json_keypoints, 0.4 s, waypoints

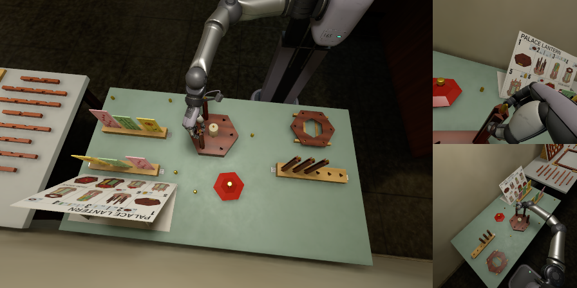R 570 -490 186, 21 33 -92, 86 -52 1, 14, tips 13 20 104, 13 55 105, 6 38 52, -8 36 48. Base. Camera 865 -401 865, -36 -3 -93, -11 99 1
{"arm": {"points": [544.9, -529.4, 296.6, 555.2, -481.3, 185.8, 584.4, -498.9, 186.2], "thumb": [13.2, 20.2, 104.3], "index": [12.8, 55.4, 105.4], "middle": [5.8, 38.3, 52.3], "ring": [-8.4, 35.6, 47.8]}, "base": [0.0, 0.0, 0.000]}

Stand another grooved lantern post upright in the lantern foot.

{"arm": {"points": [551.8, -507.8, 345.5, 551.7, -455.8, 234.8, 594.6, -476.7, 235.2], "thumb": [13.2, 11.2, 104.3], "index": [12.7, 66.3, 105.5], "middle": [4.8, 37.3, 60.1], "ring": [-8.4, 33.6, 53.2]}}
